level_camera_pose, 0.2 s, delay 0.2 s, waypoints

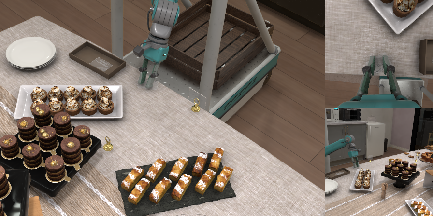R 3 1059 1191, -22 93 -31, -81 0 58, 20. Camera 1828, 4 70 71, 100 -5 0
R501765548478593469419500558020

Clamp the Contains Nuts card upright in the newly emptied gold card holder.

R501765550477593470421500561020
